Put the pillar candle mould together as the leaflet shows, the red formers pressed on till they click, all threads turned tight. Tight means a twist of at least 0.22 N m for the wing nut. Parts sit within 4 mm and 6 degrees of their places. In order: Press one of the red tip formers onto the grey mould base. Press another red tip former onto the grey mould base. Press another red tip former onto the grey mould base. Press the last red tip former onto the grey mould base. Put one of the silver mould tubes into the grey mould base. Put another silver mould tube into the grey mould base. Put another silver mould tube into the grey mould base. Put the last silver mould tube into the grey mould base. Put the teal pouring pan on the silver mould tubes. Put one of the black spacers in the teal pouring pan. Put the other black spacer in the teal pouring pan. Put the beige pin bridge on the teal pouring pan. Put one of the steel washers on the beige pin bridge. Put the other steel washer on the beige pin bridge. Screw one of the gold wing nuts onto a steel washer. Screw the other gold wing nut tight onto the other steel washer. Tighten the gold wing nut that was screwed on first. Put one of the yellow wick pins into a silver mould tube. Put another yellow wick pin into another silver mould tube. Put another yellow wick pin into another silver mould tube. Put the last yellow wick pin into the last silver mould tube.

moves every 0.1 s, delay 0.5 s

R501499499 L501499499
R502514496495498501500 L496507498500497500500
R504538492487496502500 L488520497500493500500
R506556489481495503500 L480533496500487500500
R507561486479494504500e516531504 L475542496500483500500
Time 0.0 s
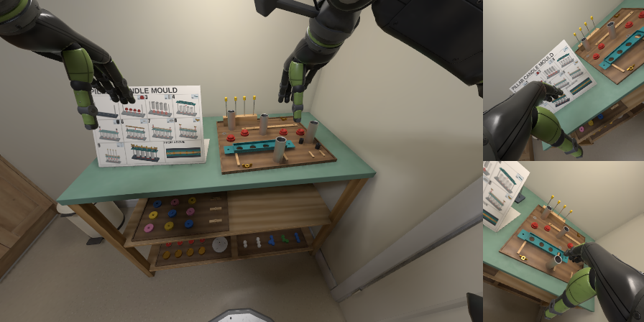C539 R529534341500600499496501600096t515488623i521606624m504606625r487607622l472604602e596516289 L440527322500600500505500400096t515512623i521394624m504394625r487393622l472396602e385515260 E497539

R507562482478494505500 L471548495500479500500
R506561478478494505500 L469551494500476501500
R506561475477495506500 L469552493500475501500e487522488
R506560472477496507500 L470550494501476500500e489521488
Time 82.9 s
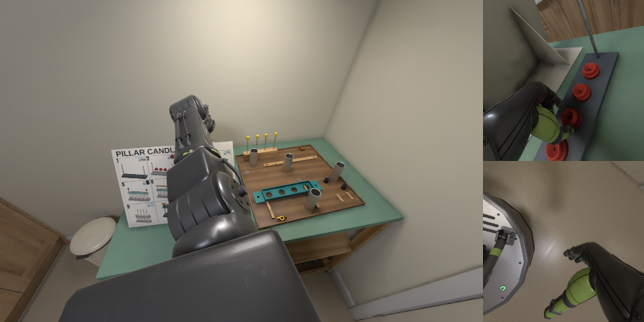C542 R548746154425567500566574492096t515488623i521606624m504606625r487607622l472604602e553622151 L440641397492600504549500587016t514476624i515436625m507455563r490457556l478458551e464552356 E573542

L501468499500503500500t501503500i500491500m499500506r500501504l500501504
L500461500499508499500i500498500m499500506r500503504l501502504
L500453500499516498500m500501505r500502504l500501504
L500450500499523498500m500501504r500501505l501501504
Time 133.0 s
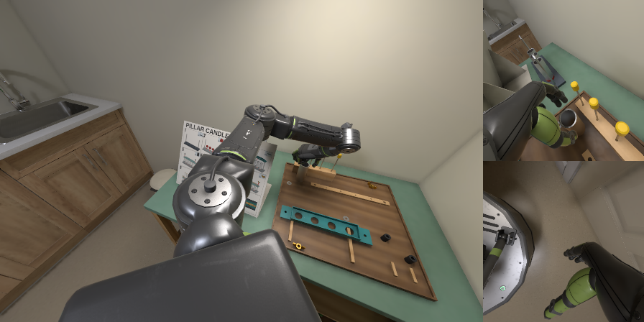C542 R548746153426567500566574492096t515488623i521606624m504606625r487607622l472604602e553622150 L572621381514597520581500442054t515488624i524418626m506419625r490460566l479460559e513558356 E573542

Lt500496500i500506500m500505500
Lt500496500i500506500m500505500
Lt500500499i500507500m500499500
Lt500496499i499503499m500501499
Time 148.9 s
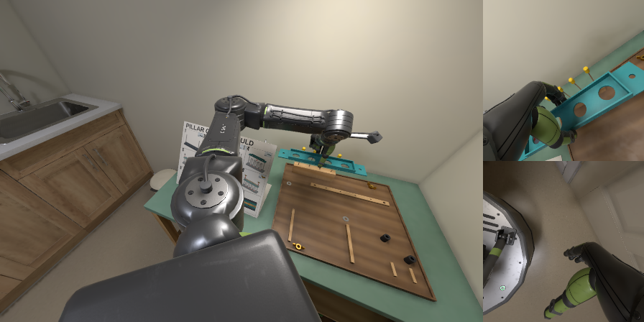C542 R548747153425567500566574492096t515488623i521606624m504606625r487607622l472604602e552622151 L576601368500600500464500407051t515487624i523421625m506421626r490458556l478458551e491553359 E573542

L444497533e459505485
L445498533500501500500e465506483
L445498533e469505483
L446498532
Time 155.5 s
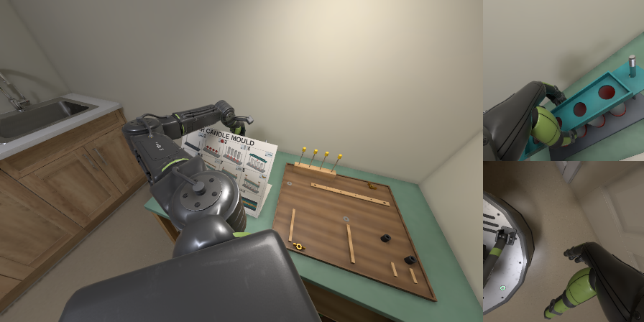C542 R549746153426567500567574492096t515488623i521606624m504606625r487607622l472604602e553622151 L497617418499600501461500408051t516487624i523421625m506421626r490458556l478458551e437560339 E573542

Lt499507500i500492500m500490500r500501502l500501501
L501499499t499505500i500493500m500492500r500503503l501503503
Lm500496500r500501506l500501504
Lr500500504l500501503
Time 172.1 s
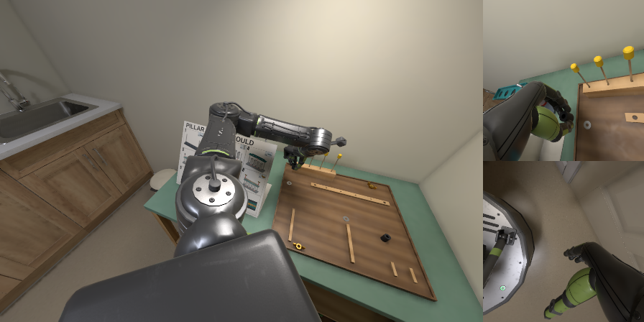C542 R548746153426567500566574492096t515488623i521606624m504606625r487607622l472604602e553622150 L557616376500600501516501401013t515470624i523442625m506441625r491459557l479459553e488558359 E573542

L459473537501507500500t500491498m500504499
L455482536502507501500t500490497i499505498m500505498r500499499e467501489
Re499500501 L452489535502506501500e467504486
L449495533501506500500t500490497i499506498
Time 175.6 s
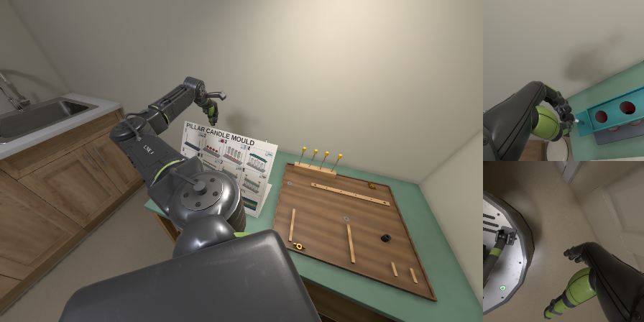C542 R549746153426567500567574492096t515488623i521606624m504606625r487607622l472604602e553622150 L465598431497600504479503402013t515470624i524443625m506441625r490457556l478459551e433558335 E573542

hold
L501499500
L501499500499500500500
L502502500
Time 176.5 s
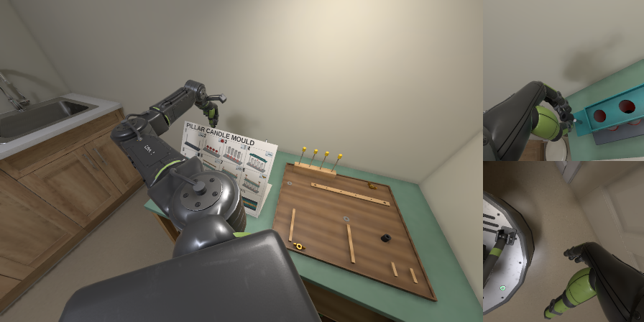C542 R549746153426567500567574492096t515488623i521606624m504606625r487607622l472604602e553622150 L465600431497600503479502402013t515470624i524443625m506441625r490457556l478459551e433559335 E573542

L501517499
L501515499e501508500
L501511500
L501508499
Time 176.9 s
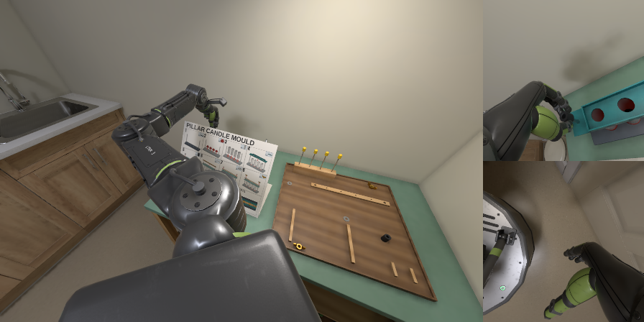C542 R549746153426567500567574492096t515488623i521606624m504606625r487607622l472604602e553622150 L465605431497600503479502402013t515470624i524443625m506441625r490457556l478459551e433559335 E573542

hold
L501500499
hold
hold
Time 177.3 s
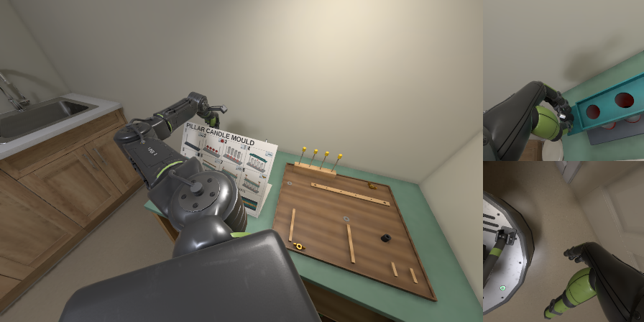C542 R549746153426567500567574492096t515488623i521606624m504606625r487607622l472604602e553622150 L465612431497600503479502402013t515470624i524443625m506441625r490457556l478459551e433562335 E573542

Lt501496499i499502499m500502499
Lt500499500i500501500m500501500
Lt500502500i500498500m500498500
Lt500504500i500496500m500495500
Lt500510500i500487500m500487500r500501502l500501501
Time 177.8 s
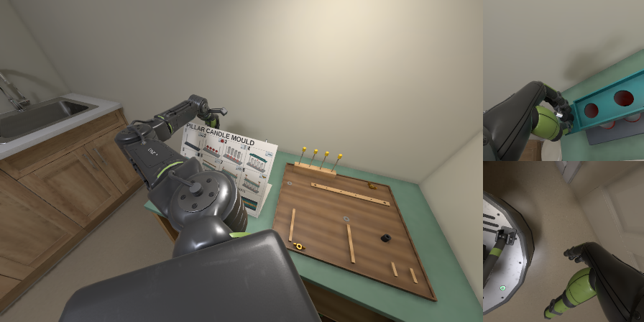C542 R549746153426567500567574492096t515488623i521606624m504606625r487607622l472604602e553622150 L465614431497600503479502402013t515470625i524443625m506441625r490457556l478459551e434563335 E573542

Lt500513500i500482500m500484500r500503503l500501504
Lt500508500i500486500r500502506l500501503
Lr500501504l501501505
Ll501500503
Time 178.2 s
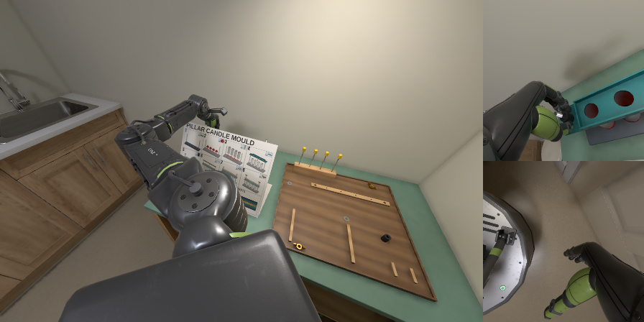C542 R549746153426567500567574492096t515488623i521606624m504606625r487607622l472604602e553622150 L465614431497600503479502402016t515472625i524441626m506440625r490457556l478459551e434563335 E573542

Lr500500502l500500503
Lr500500502l500500502
Lr500500502
Lr500500502
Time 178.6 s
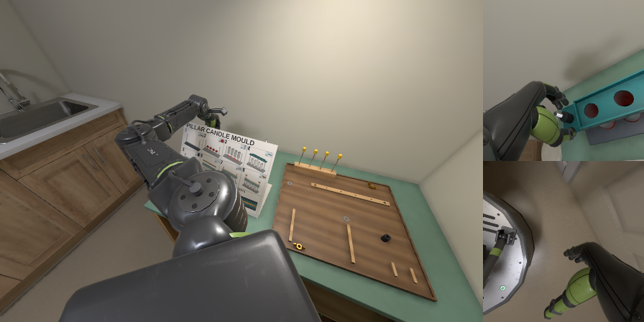C542 R549746153426567500567574492096t515488623i521606624m504606625r487607622l472604602e553622150 L465614431497600503479502402044t515483625i524424626m506424625r490460560l478460554e434563335 E573542

Lr500500502l501500501
L506492497r500500502
L514481494l501501501
L527473489500501501500
L540472484
L550474480500502500500
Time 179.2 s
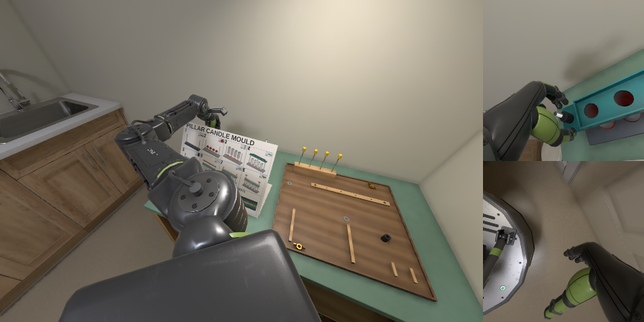C542 R549746153426567500567574492096t515488623i521606624m504606625r487607622l472604602e553622150 L465614431497600503479502402045t515483625i524423626m506423625r490460564l478460559e434563335 E573542

L556476478500502500500e510495510
L558477477499502500500e515496514
L559477477499502500500e519495517
L559479475500502500500e521495518
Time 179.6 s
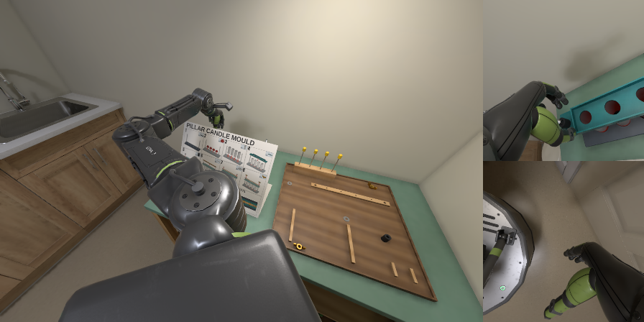C542 R549746153426567500567574492096t515488623i521606624m504606625r487607622l472604602e553622150 L473606428497600503478502403045t515483625i524423626m506423625r490460566l479461560e433560335 E573542

L559481473500502500500
L558483471499502500500
L557486469499503500500
L556489467
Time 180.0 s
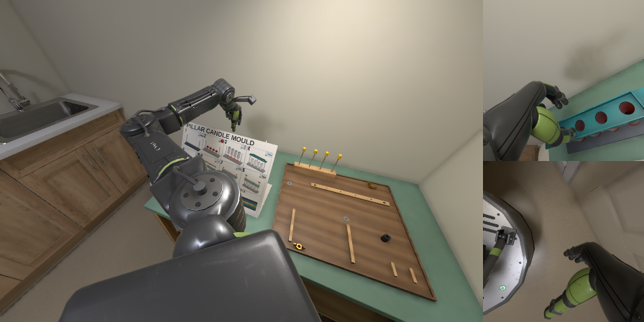C542 R549746153426567500567574492096t515488623i521606624m504606625r487607622l472604602e553622151 L497596419497600503475502403045t515483625i524423626m506423625r490460566l479461560e437558339 E573542

L555492465500502500500
L555494463500503499500
L554497462499503499500
L553498461499502500500
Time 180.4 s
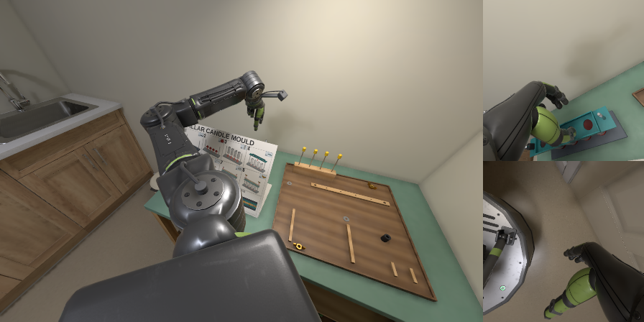C542 R549746153426567500567574492096t515488623i521606624m504606625r487607622l472604602e553622150 L522588407498600502472502404045t515483625i524423626m506423625r490460566l479461560e447555347 E573542

L553499460500502500500
L552500459500503500500
L552502458499503500500e551494503
L551505458499503499500
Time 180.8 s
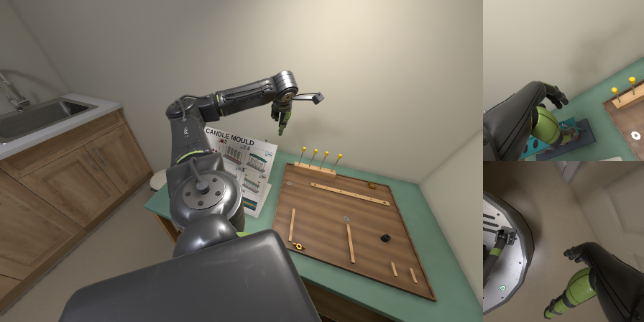C542 R549746153426567500567574492096t515488623i521606624m504606625r487607622l472604602e553622150 L545586392498600502469502405045t515483625i524423626m506423625r490460566l479461560e462553354 E573542

L549508457
L546515456500502500500
L544519456500503500500
L541525456e547505487
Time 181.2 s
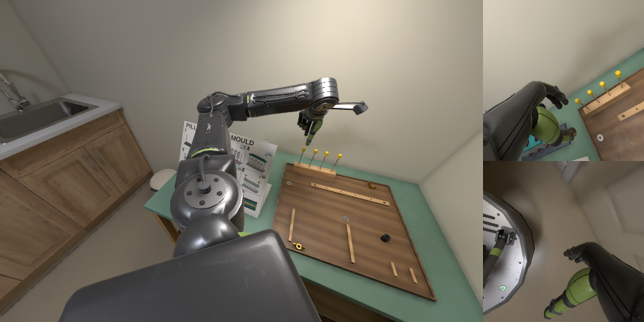C542 R548746153426567500566574492096t515488623i521606624m504606625r487607622l472604602e553622150 L568586375498600502465501406045t515483625i524423626m506423625r490460566l479461560e482552359 E573542

L537530456500502499500
L535533456499502499500
L532536457499502499500
L531538457500502499500
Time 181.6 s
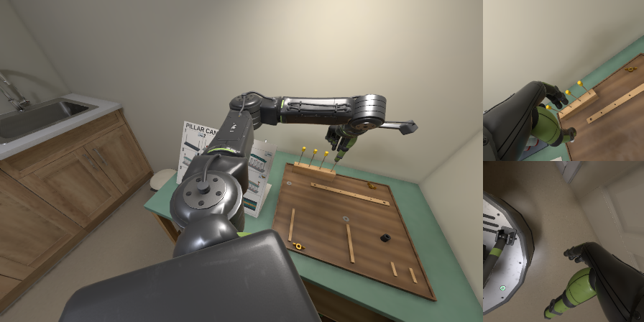C542 R548746153425567500566574492096t515488623i521606624m504606625r487607622l472604602e552622151 L589591357498600501462501407045t515483625i524423626m506423625r490460566l479461560e504551358 E573542

L531539458500502499500e539517472
L530538459499502500500
L528536461499502500500
L524533466500502499500
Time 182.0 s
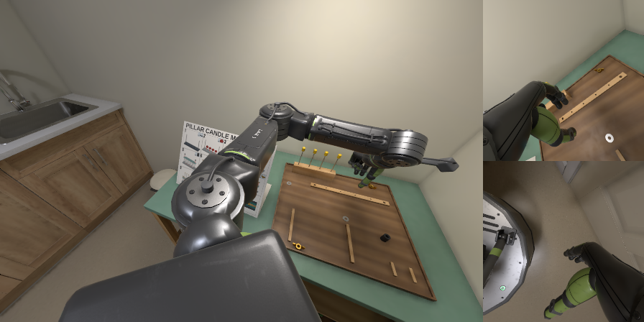C542 R548746154425567500566574492096t515488623i521606624m504606625r487607622l472604602e552622151 L605605339499600501459500409045t515483625i524423626m506423625r490460566l479461560e524555351 E573542

L520529471
L515525479
L510521486
L505514492
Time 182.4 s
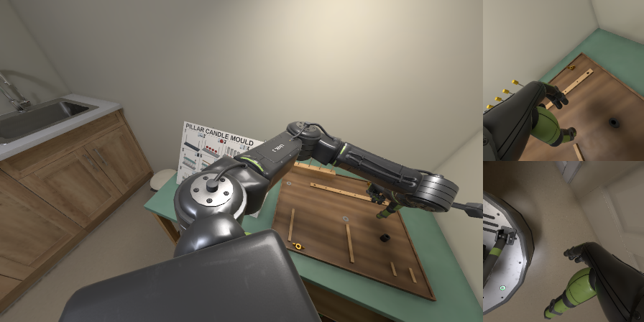C542 R548747153425567500566574492096t515488623i521606624m504606625r487607622l472604602e552622151 L619622321499600500456499410045t515483625i524423626m506423625r490460566l479461560e541563339 E573542

L501506497
hold
hold
hold
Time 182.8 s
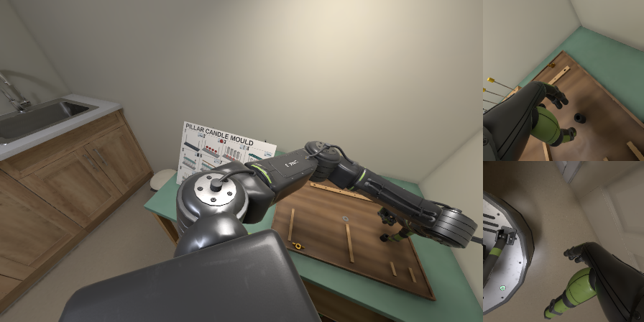C542 R548747154425567500566574492096t515488623i521606624m504606625r487607622l472604602e552622151 L627635310499600501455500411045t515483625i524423626m506423625r490460566l479461560e550571327 E573542

hold
hold
L497499501
hold
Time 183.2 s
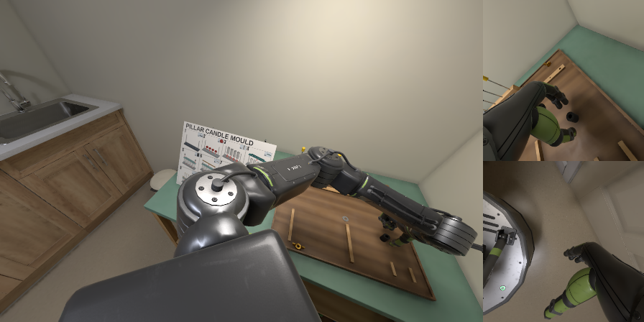C542 R548747154425567500566574492096t515488623i521606624m504606625r487607622l472604602e552622151 L628638308500600501455500411045t515483625i524423626m506423625r490460566l479461560e552573324 E573542

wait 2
L499506501t500494500i500506500m500505500e501500499
L499513502499501500500
L500514501t500494500i500506500m500505500
L499512501t500495500i500506500m500505500
